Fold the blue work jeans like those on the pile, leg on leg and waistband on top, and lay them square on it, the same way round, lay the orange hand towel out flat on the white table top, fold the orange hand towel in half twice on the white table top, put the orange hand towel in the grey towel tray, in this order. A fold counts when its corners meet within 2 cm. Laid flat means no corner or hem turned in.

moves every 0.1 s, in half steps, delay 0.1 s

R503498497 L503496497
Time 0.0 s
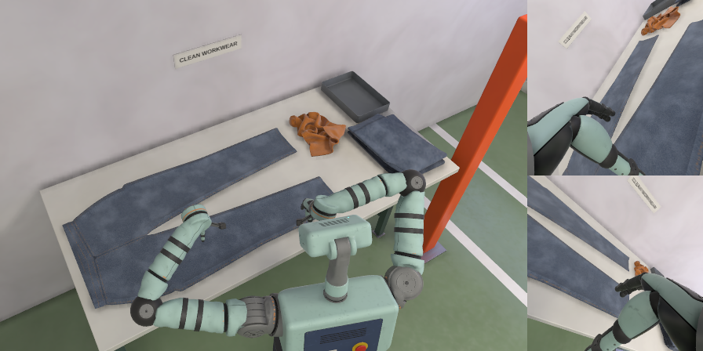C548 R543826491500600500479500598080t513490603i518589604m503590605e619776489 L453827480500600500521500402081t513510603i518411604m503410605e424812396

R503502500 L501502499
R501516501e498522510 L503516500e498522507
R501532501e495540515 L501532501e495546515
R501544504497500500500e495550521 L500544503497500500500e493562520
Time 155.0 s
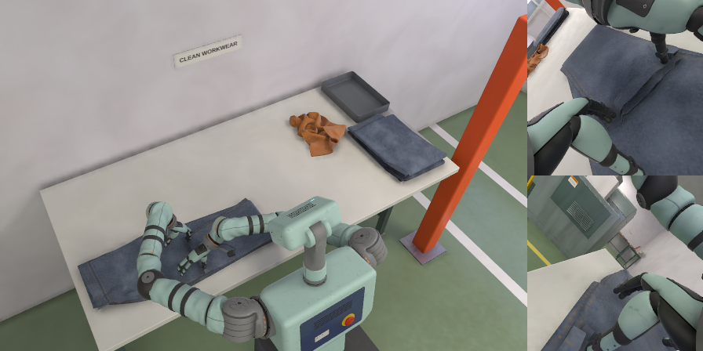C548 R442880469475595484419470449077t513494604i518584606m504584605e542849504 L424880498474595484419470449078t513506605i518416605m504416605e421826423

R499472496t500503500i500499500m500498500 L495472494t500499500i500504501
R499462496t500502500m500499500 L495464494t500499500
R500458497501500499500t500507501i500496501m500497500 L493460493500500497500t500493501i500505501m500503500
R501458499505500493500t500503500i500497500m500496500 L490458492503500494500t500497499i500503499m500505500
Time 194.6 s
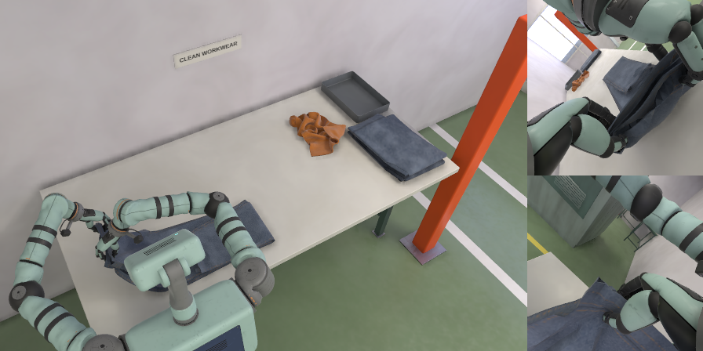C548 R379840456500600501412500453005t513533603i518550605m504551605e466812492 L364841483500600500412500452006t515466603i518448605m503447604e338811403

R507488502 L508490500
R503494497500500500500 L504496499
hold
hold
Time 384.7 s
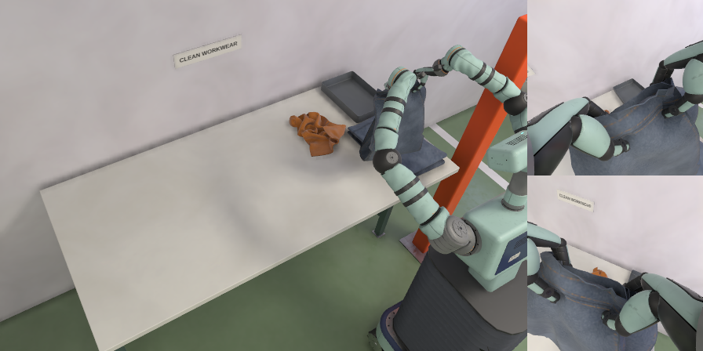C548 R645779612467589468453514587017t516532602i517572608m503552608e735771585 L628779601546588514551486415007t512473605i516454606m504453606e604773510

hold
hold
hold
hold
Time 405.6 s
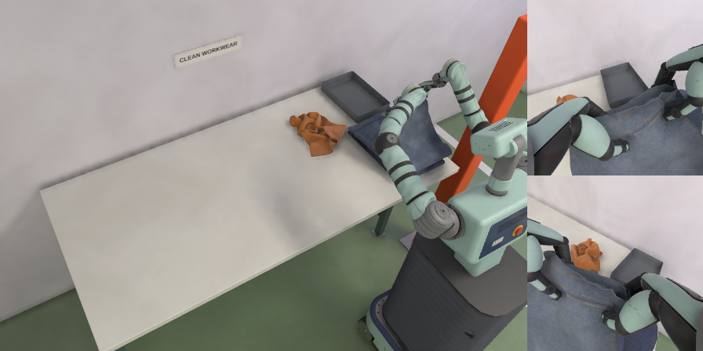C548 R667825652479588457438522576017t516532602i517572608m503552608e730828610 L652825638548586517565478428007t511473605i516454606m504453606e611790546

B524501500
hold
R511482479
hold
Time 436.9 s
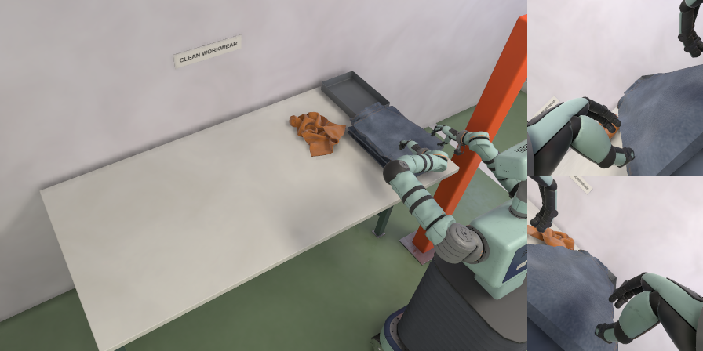C548 R695855624469588536453453575035t513515605i518563606m504563605e773868561 L657855602483588545546548425035t513484604i518437605m504437605e620800522

R523528487522502515500 L521528484523502514500t500495500i500503500m500501500e517552509
R516532491523502514500t500502500i500498500m500498500 L515530489523502514500t500498500i500502500m500502500e510570505
R507534496519502509500t500504499i500496499 L507534493518502511500t500496500i500503500e504574499
R501536499514502509500t500502500i500499500m500499500 L502536496515500508500t500499500i500501500e503568494
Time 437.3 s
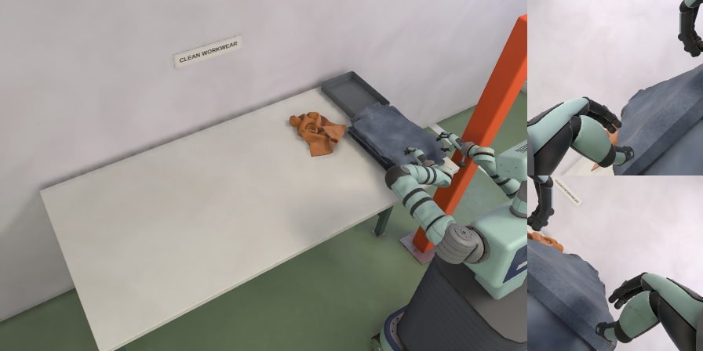C548 R700861622461577551460436566032t513517605i518562606m504561605e781875548 L662861599475576559539564434030t513482605i517440605m504438605e623811524

R497532500510500508500 L497530500511500506500e506552495
R497524500508500503500i500501500 L497524500507500505500t500501500i500499500e504538496
R499512499506500503500 L499512499506500503500
R499502499501500501500
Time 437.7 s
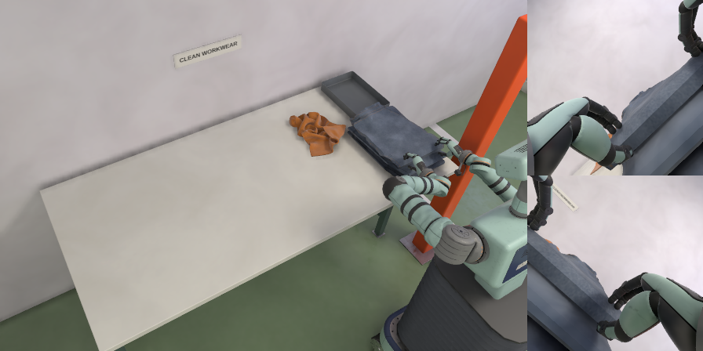C548 R700868623458570558464429560029t513519605i518560606m504561605e781879540 L662868600471570565536571440028t513481605i517441605m504440605e624823523

R499498499t500498500
hold
Rt499497500
hold
L497498497
hold
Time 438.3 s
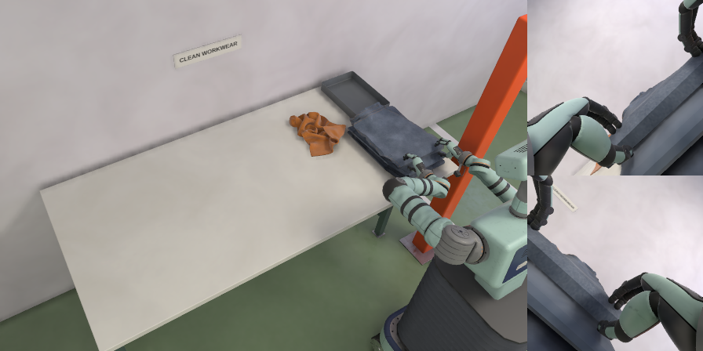C548 R700868623457569558465428560028t513520604i518560605m504561605e781879540 L662868600471569566535572441029t513481604i517440605m504440605e624824523

Rt499497501 L499500499
L499498499
Rt499497501 Lt499502500
hold
R499498499t500502500i500499500m500499500 L499498499t500499500i500502500
R499500501t500500499i500498500m500498500 L497500500t500494499i500504499m500502500e500508497
R497502503t500502500i500499500m500499500 L497502500t501489498i500507498m500503499e497514494
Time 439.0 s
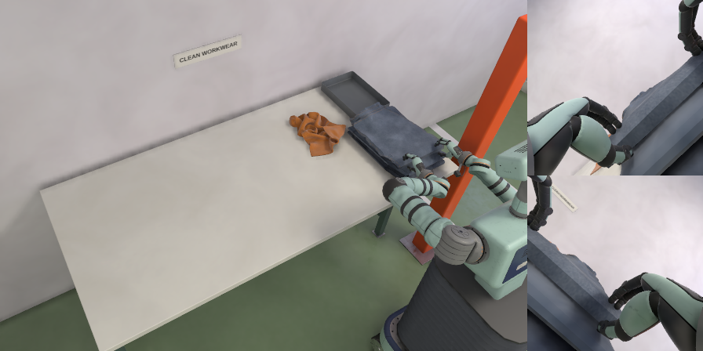C548 R700868623457569558465428560028t513520605i518560605m504560605e781879540 L661869600471569566535572441028t513481604i517440605m504440605e624824523

R496502501t500505499i500497499m500499499 L497502500t501484495i500510497m500506498e497516494
R497502500t501509498i500494499m500497499 L497502500t501488497i500508498m500505499e499512496
R497502500501500501500t501514496i499490498m500495499 L497500500t499506502i500497502m500500501
R499500499t501511497i499493498 L500500500t499509503i500495502
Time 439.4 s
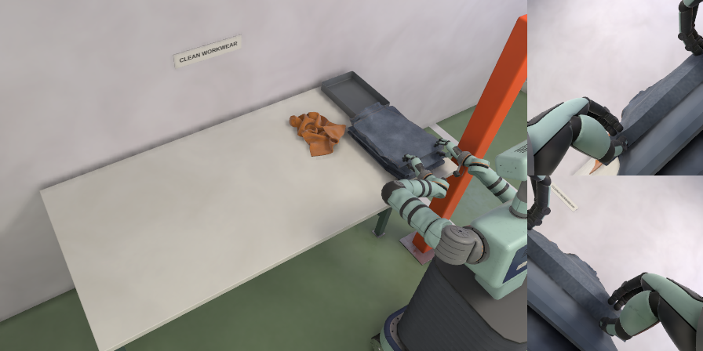C548 R699870623457570558464428560019t513526604i518557605m504558604e781879540 L661870601471569566536572441007t514467601i517449603m504445604e623827521

R499500499t501512496i500492497m500495499 L500500500t500500501i500501500m500501500
Ri500493498m500496499 L499500499t501488496i500509497m500505498
R499500501m500496499 L497500500t501485495i500511497m500506498
Rt500507497i500493498m500496499 L497500500m500505499
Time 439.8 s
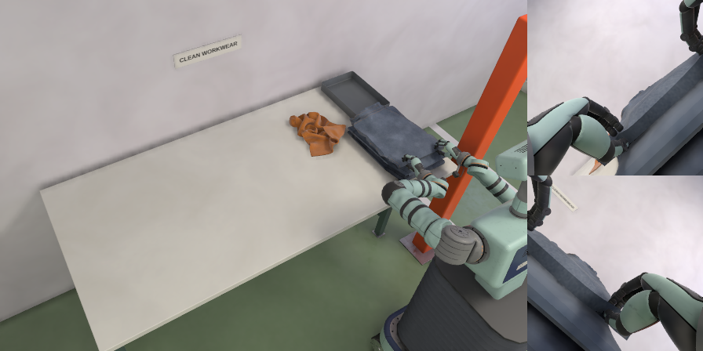C548 R699870624457569558465428560004t514536601i518551603m504554604e780879539 L661870601471569566535572441010t514469603i518449604m504445604e624827521

R499500499t500508497i500493498m500496499 L497500500
R497500500i500492498m500496499 L497500500501500501500t501491496i499508497m500504499
R499500501501500499500m500496499 L497500500t501490496
R499500501t501509497m500495499 L497502500i499509497m500504499
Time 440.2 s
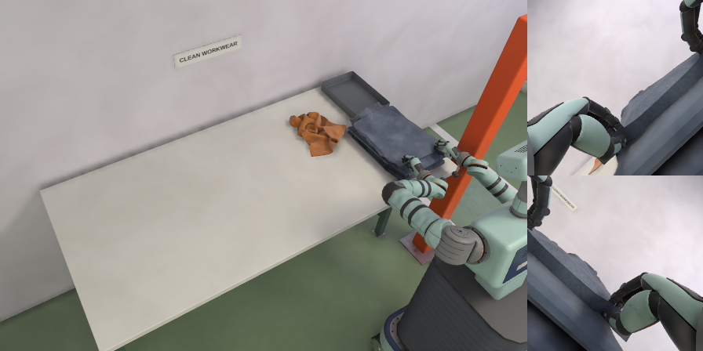C548 R699871624457569558465428560003t514536601i518550604m504553604e780879539 L660871601470568567535573441004t514466602i518450604m504448604e624827522

Ri499492497 L499502501
R499500501501500501500 Lt501489496e497510497
R497500503t500510496i499491497m500495498 L496500501
L496500501501500499500i500510497m500504499
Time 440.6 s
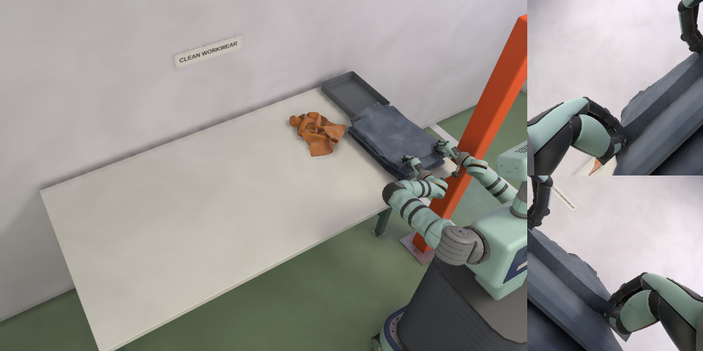C548 R699871624457568559465427559002t514536602i518550604m504552604e780880539 L660871602470568567535573441004t514466602i517450604m503449604e624828521

hold
R499500501t501511496 L497500503
Lt501488495m500505498
L497500500i499510496
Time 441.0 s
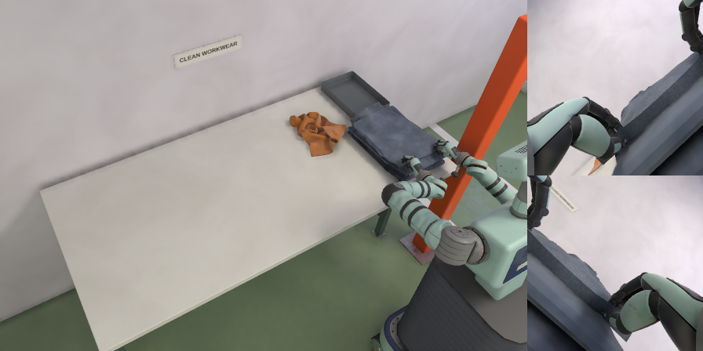C548 R699871625456568559465427559002t514536602i517549604m504552604e779880540 L660871602470568567535573442004t514466602i518451605m503449604e624829521

Rm500494498
R499500501
Ri500490496
hold
Rt501511495
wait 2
R499498501499500499500 L497498500499500499500
R499496501496500496500 L497496500496500498500
